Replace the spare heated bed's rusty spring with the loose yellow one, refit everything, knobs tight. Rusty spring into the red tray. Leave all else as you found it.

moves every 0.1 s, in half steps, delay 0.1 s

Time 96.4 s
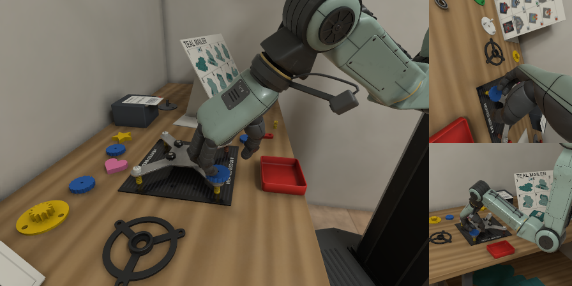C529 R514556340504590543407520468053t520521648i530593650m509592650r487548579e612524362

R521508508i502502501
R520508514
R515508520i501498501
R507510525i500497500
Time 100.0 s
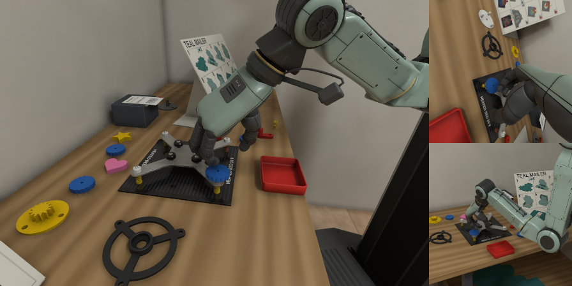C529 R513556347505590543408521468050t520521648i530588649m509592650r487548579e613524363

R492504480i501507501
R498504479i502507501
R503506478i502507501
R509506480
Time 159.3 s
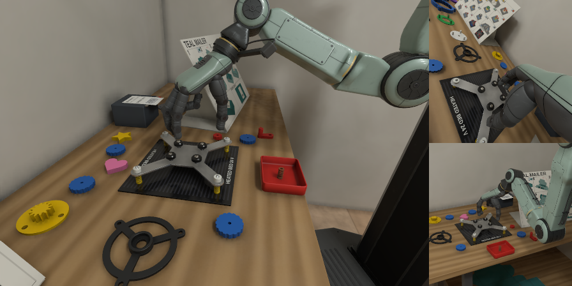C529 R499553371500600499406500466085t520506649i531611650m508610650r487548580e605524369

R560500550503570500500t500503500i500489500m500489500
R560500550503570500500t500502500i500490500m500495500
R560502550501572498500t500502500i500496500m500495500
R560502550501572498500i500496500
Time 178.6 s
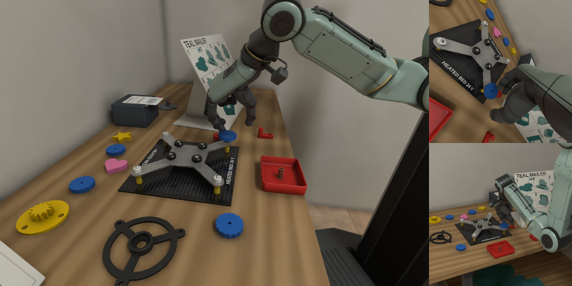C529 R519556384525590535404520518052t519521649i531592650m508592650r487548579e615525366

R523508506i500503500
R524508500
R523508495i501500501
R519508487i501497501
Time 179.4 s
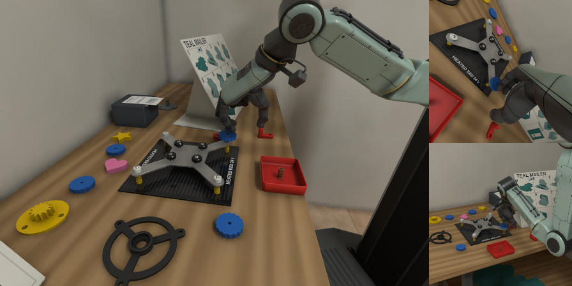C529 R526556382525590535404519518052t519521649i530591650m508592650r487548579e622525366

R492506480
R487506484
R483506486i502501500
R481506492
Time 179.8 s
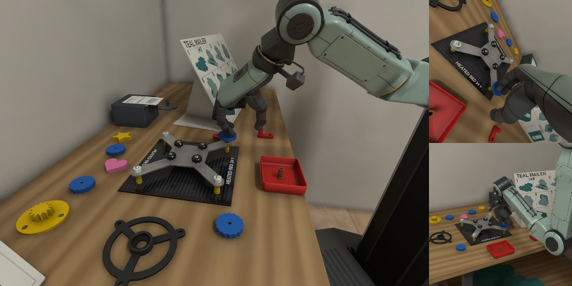C529 R524556379525590535404520518051t519521649i530589650m508592650r487548579e620525366

R480506498
R479504505i502504500
R482504512i502506501
R486504517i501507501
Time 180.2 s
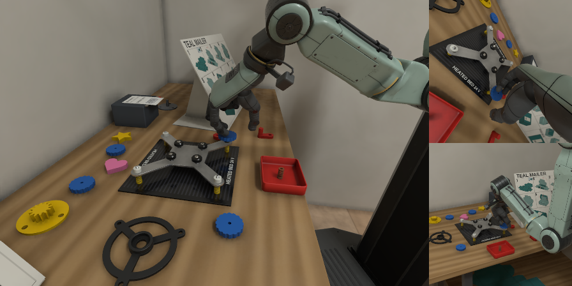C529 R520556379526590535404521518049t519521649i532587649m508592650r487548579e616525365

R491504520i501508501
R498506523i500508501
R505506523i500508501
R511506520
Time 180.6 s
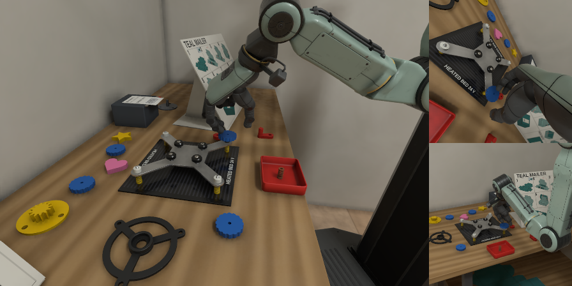C529 R518556382525590535404520518051t519521649i532590650m508592650r487548579e614524365

R516506516
R520508514
R523508509i500504500
R523508502i500502500
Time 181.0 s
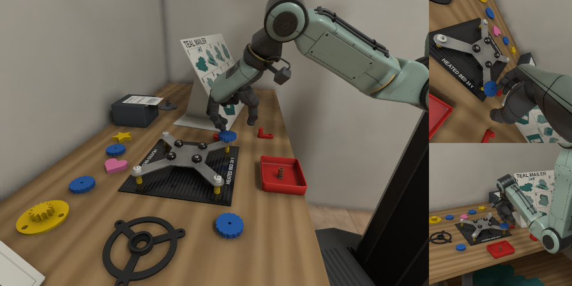C529 R521556386525590535404519518053t519521649i531594650m508592650r487548579e617525366

R522506496
R515498496i501498500
R507488497498496496500i501495500
R497488498490476497500i500495500
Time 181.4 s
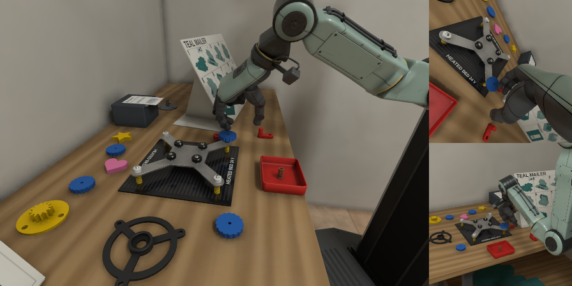C529 R524555385525590535404520518054t519521649i531596650m508592650r487548579e620525366

R491496496482452497500i500496500
R488502496480438498500
R487502498477434498500i500499500
R485502497474432499500
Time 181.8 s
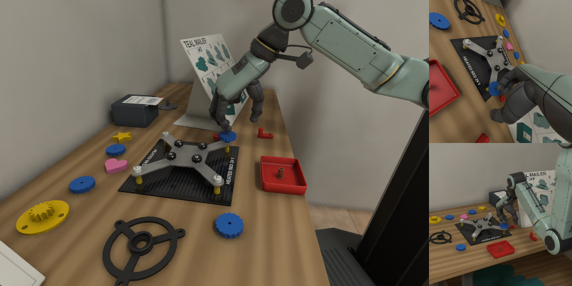C529 R522555384515594531405522478052t519521649i531592650m508592650r487548579e620525366

R483504496474428499500
R482504497473424500500
R481502499471422499500
R481502499472424497500
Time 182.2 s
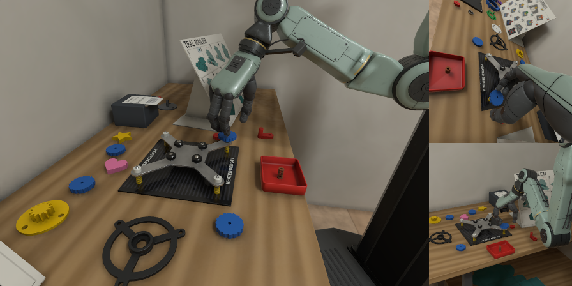C529 R518556383502599516432513427052t519521649i531592650m508592650r487548579e611524369

R481504499475432497500
R486502500481450496500
R494500501490476497500
R500500500
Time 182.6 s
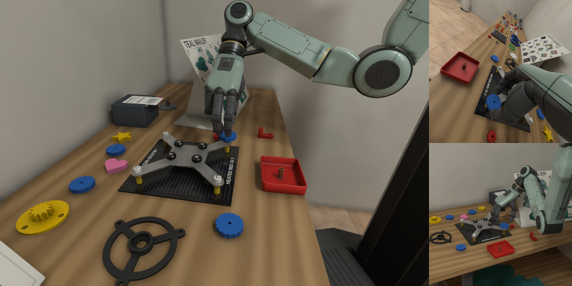C529 R514556382500600501469501405052t519521649i531592650m508592650r487548579e595521377

hold
hold
hold
hold
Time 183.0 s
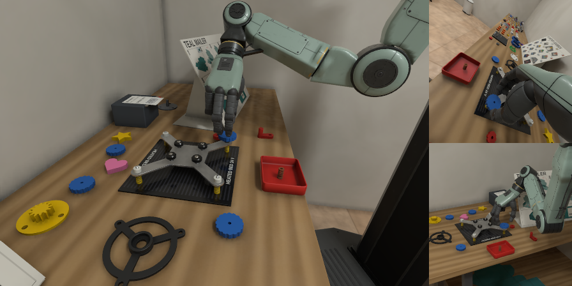C529 R515556382500600499471499404052t519521649i531592650m508592650r487548579e594520378

hold
R500504500
R500510500500498500500
R500518500500492500500
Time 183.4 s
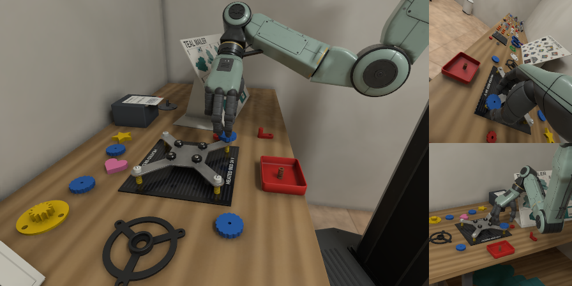C529 R514557382500600500471500404052t519521649i531592650m508592650r487548579e594520378

R500522500500486500500
R501522498500482500500
R500516500502482501500
R500508500
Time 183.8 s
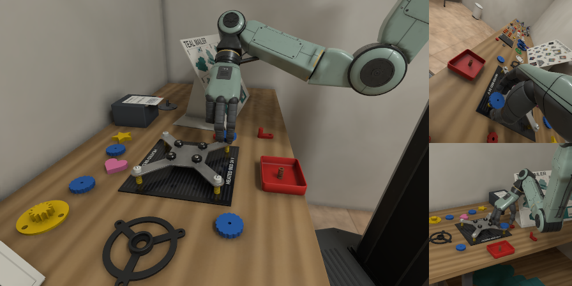C529 R515561382500600499480499402052t519521649i531592650m508592650r487548579e592520378

R500504500500498500500
hold
hold
Rt500502500i500498500m500498500
R500500500500502500500t500506500i500495500m500495500
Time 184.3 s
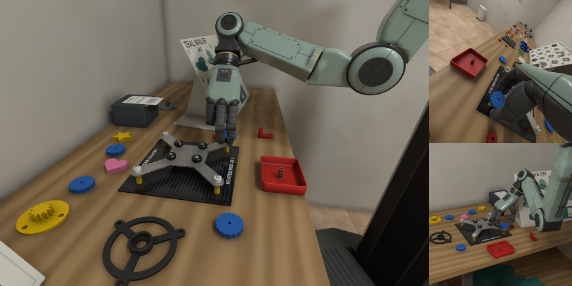C529 R514562382500600500485500401052t519521649i531591650m508592650r487548579e591520379

R500500500500506500500i500495500
R500500500500514500500t500505500i500495500m500495500
R500500500500546500500t500502499i500499500m500499500
R501502498500580500500t501509498i499496499m500497499r500501498
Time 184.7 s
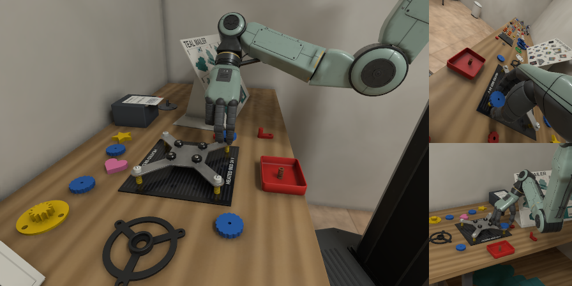C529 R514562382500600500479500402043t519525649i531587650m508587650r487548579e593520378

R503500500500592500500t502517496i499493498m499494498r500500496
R501500498500588500500t502519496i499492498m499493498
R500500497502580501500t502519496i499490498m500491497r500500496
R500498497502574501500m500492498r500500497
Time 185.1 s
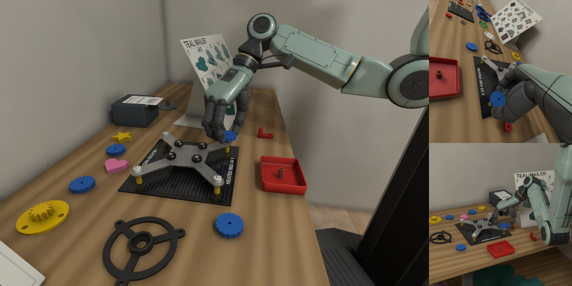C529 R515563382501600500420501440039t519527648i531586649m508585649r487548576e609524371

R498498499502570501500r500500497
R498500499500564503500t503519496r500501497
R498500499500558503500
R498498499502556501500r500501497
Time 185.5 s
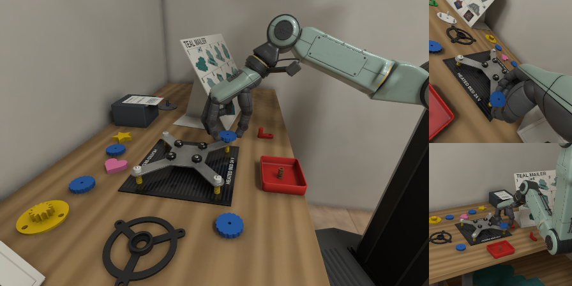C529 R515563382500600499401500486039t519527648i531585650m508585649r487549572e622525365

R498498499502556501500
R498500499502556501500r500501497
R498500499502558501500
R498498499500556500500
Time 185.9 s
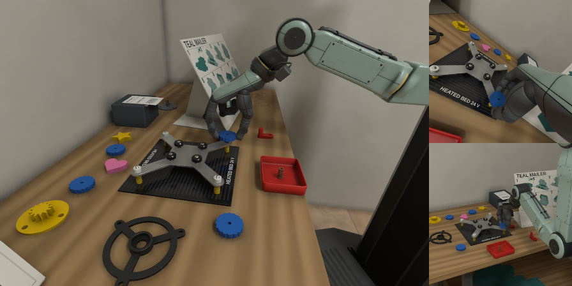C529 R515563382500600500404500529039t519527649i531585650m508585649r487550569e628524364

R498498499501558498500t502518496i499492499m500494498r500502499
R496500499501560498500
R497500500500562500500t502517496
R497498500501566498500i499493498
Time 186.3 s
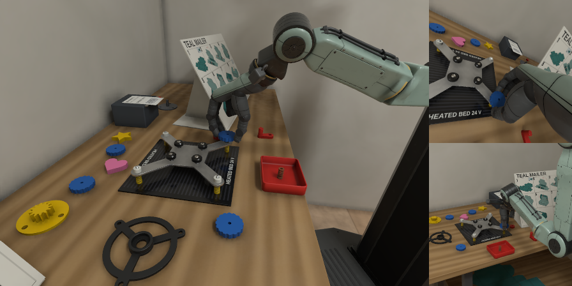C529 R515563382500600499427500568039t519527648i531585650m508585649r487552567e625525366

R497500500501572498500t503516497
R497500500501576498500m500495498
R497498500501582498500t503517497
R497498500501586498500t504520496i499492499m500493498
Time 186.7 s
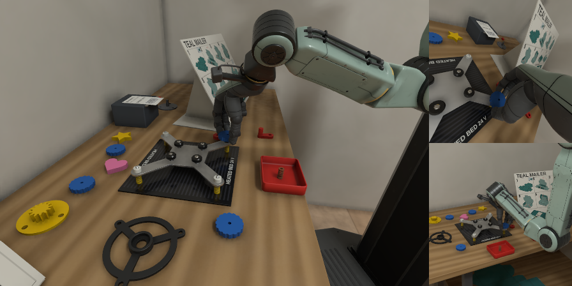C529 R515563382499600499466500594039t518526649i531585649m508584649r487552567e613524365

R497498500501560498500
R497498500500524497500
R500498500500506497500t505518496m500493498
R500498500t504516497i498492498m500494498
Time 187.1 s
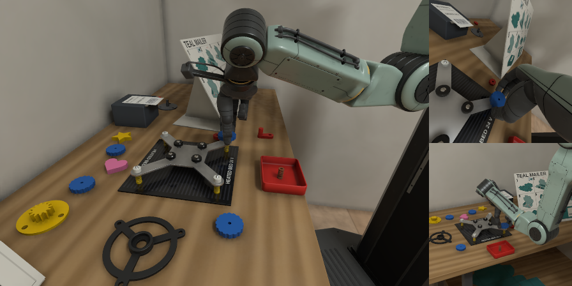C529 R515562382499600500508500600039t518527649i531585650m508585649r487552567e600523363

Rt503513498i498494499m500495499
Rt501506499i499497499m500498499
R500498500500498500500t499500500i501500500m499500500
R500498500500496500500t500499500i501500500m500501500
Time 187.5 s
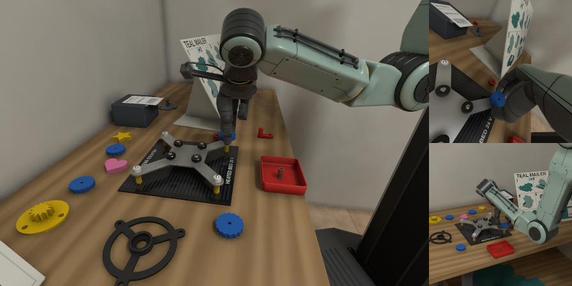C529 R515562382500600500508500600040t519526649i531586650m508586650r487552567e600523363

R500500500500490500500i500501500
R500500500500464500500t500499500m500501500
R500500500500436500500t500498500i500503500m500502500
R503500500500422500500t500496500i500504500m500504500
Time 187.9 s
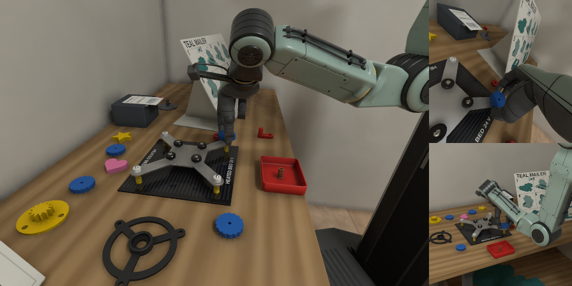C529 R514562382500600500495500600043t519525649i531587650m508587650r487552567e603523363

R503500500500420500500m500504500
R502500501499424502500m500502500r500498503
R500500500499428502500t501500500r500497507
R500500500500434503500r500497508
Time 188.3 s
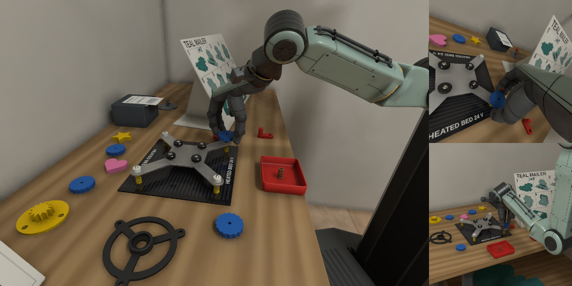C529 R515562382501600500435501576051t519521649i531591650m508591650r487551569e619525366

R500500500500438503500r500498508
R502500501499440502500r500499506
R502500501499452502500
R500500500499474502500
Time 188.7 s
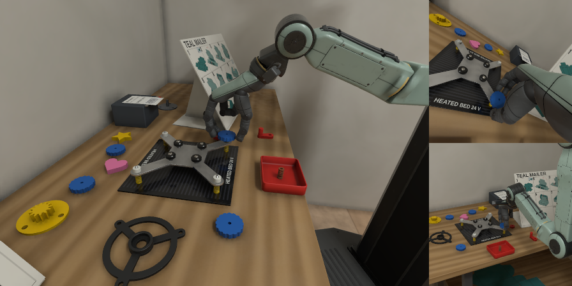C529 R515562382500600500408500539050t519522649i531591650m508591650r487548578e627524365

hold
R500500500500500500500
hold
Rt500503500i499497500m500497500
R500500500500502500500t500505500i499495500m500495500
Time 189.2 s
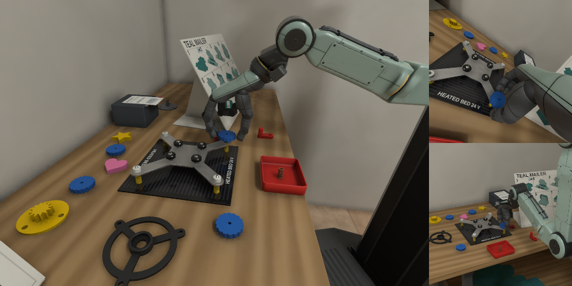C529 R514562382500600500405500532050t519522649i531591650m508591650r487548579e628524365

R500500500500504500500t500505500i500495500
R500500500500506500500t500501500i500499500m501500500
R500500500500516500500t501506499i500497499m500497499r500500499
R500500500500536500500t501514497i499494499m500494498r500500497
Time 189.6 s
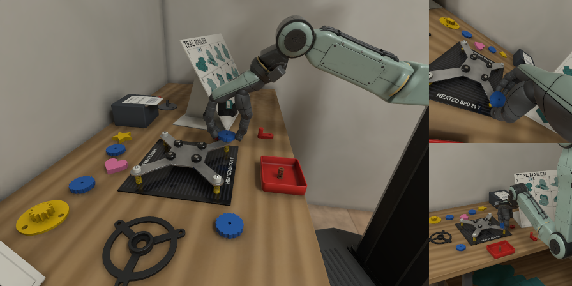C529 R514562382500600500407500537043t519525649i531587650m508588650r487548579e628524365

R500500500500552500500t502519496i499491498m499491497r500500496
R500500500501560498500
R500500500501564498500t503518496i499490498m500490497r500500497
R500500500500568500500r500500497
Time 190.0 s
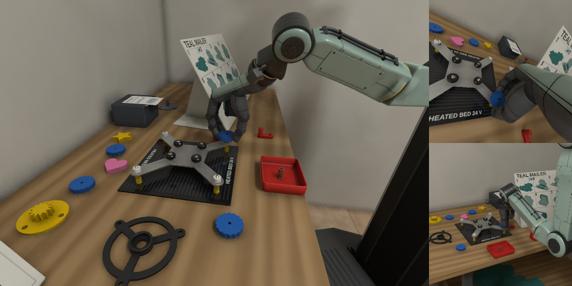C529 R514562382500600500428500570039t518528648i531586650m508586649r487548575e624525366

R502500501500576500500m500491498r500500497
R502500501501582498500t504518496r500501497
R500500500500584497500r500501497
R500498500498578499500
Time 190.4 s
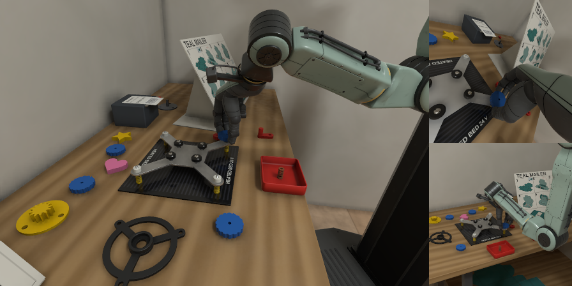C529 R515562382500600500479500598039t518528648i532585650m508586650r487549572e611524365

R502498501501548498500t505518496r500501497
R502498501501518498500
Rt507518496i498492498r500501498
hold
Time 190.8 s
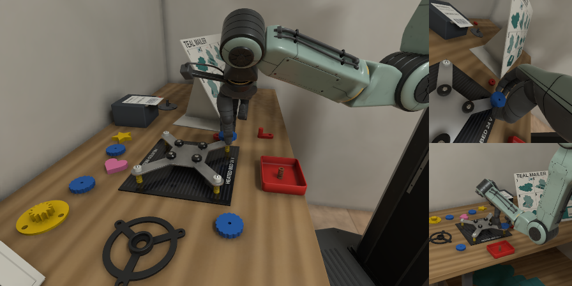C529 R515562382500600501508499600039t516527648i532585650m508586650r487550568e600523363

R499500502t508517497i498493499r499502499
hold
Rt506513498i499495499m499494498r500501500
R500500500500500500500t502504499i500498499m500498499r501499500
Rt499500500i500500499m500501500
Rt500499500i500501500r500499500
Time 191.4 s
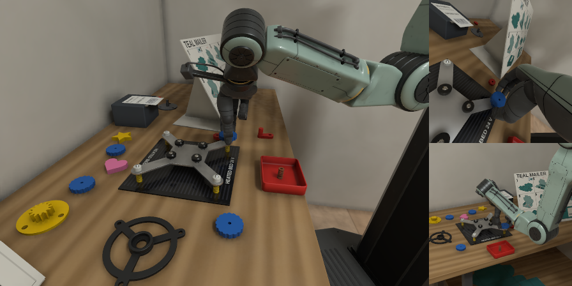C529 R515562382500600500508500600040t516527648i531585650m508586650r486552567e600523363

Rm500501500
Rt501499500i500501500m500501500
R500498500500500500500t501497500i500503500m500503500
R500492500500494500500t502493500i500508500m500506500r500499504
R500484500500486500500t503492500i499508500m500506500r500499506
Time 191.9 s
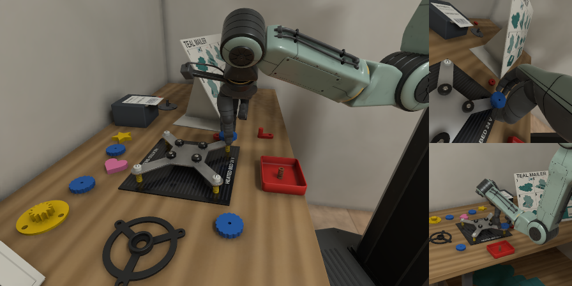C529 R515562382500600500508500600045t516524648i532587649m508589650r486551567e600523363

R500474493500474500500t503495500i499505500r500499506
R500468483500462500500r500499507
R500468466500450500500r500499506
R498472447500440500500r500499505
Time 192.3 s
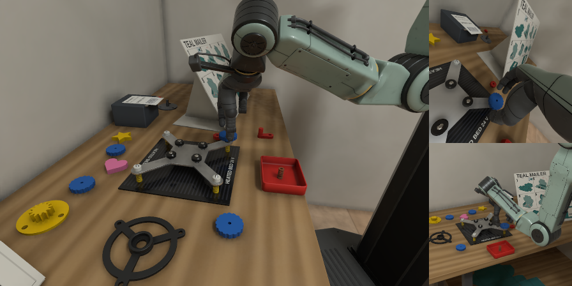C529 R515558381500600500493500600058t519517648i531594650m508595650r486549573e604523363

R498484427500434500500
R498494413499432502500
R498500406497432500500
R498500403497430500500
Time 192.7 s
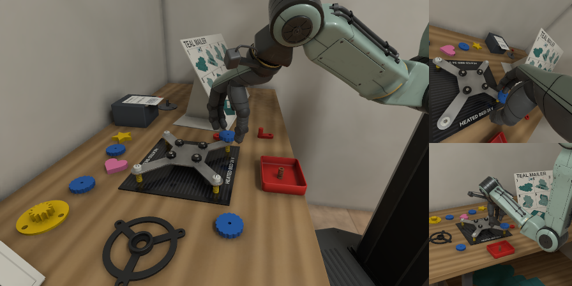C529 R514553367500600501448499586058t519517648i531594650m508595650r487548579e613524364

R496502402497430500500
R496500402497430500500
R498502403498430499500
R497502404497430500500
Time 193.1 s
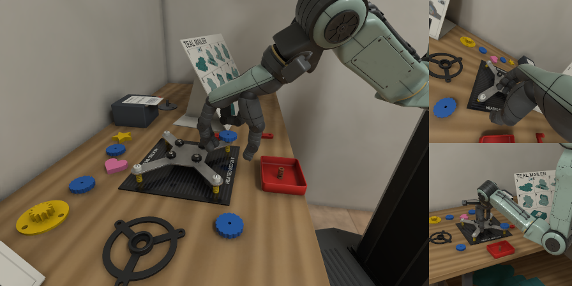C529 R514553346500600501412500548058t519517648i531594650m508595650r487548579e618525365

R498504410497430500500
R496510419497432500500
R496522436497442500500
R497532456496452499500
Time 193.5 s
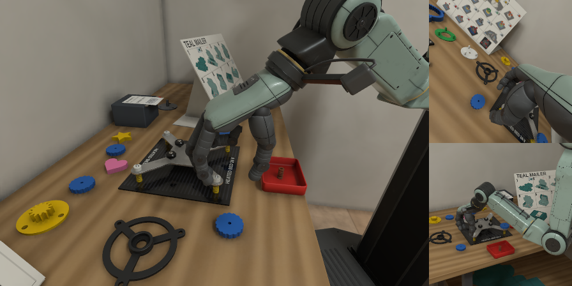C529 R514554324500600501401500490058t519517648i531594650m508595650r487548579e617525364

R499536477497466498500
R500534493498480499500
R500528497
R500520500497498500500
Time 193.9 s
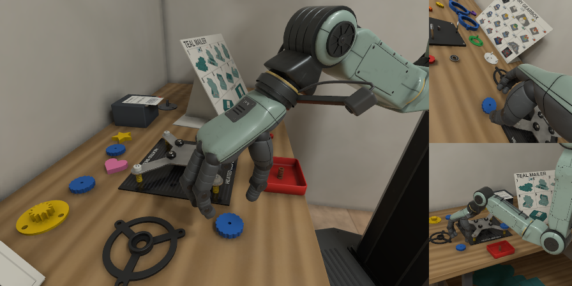C529 R513561317500600501407501463058t519517648i531594650m508595650r487548579e617525364

hold
R500502500500500500500
R500500500
hold
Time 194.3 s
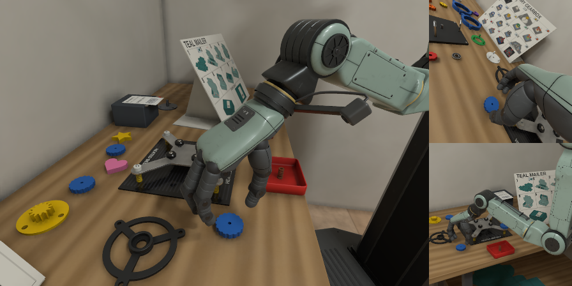C529 R513563317500600500408500462058t519517648i531594650m508595650r487548579e617525365

hold
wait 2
R500506500
R502514501
R503522500
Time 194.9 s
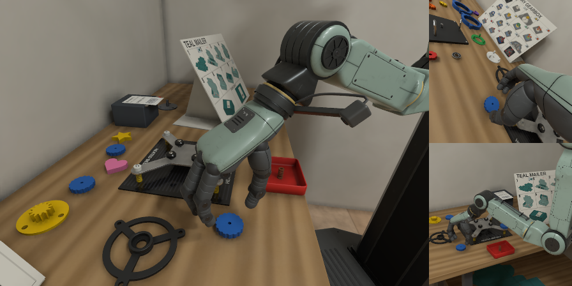C529 R513564317500600500408500462058t519517648i531594650m508595650r487548579e617525365

R503526500
R502528501
R502528501
R500520500
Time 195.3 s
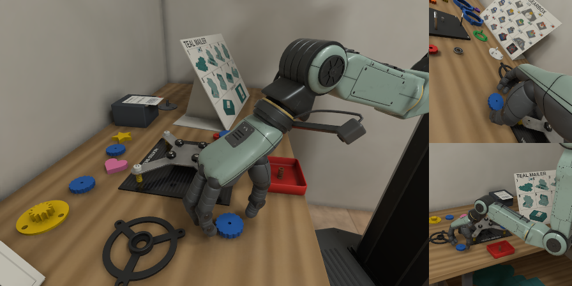C529 R514570317500600500408500462058t519517648i531594650m508595650r487548579e619525365

R500514500
hold
hold
hold
Rt500504500i500497500m500497500
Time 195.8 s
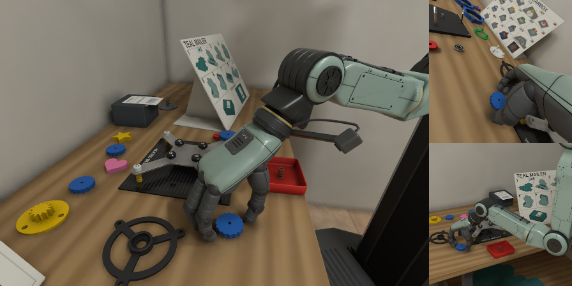C529 R514573317500600500408500462058t519517648i531594650m508595650r487548579e619525365

Rt500505500i500496500m500495500
Rt500505500i500496500
Rt500504500i500496500m500495500
Rt500504500i500496500m500495500
Ri500496500m500495500
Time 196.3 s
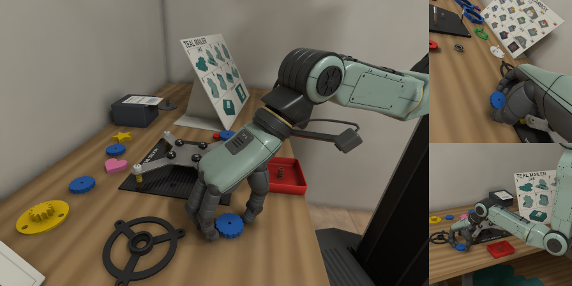C529 R514573317500600500408500462049t519522648i531590650m508590650r487548579e619525365

Rt500504500i500496500m500495500
Rt500504500i500496500m500495500
Rt500499500i500496500m500501500
Ri500496500m500501500
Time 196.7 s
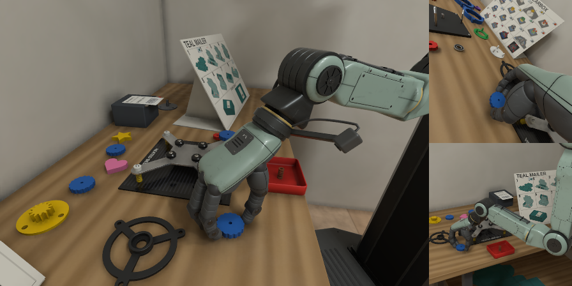C529 R514573317500600500408500462042t519524649i531585650m508584650r487548579e619525365

Rt500507499i500499500m500496499r500500499
Rt501516497i499497499m500492498r500500497
Rt502523495i499494498m499490497r500500496
Rt502520496i499492498
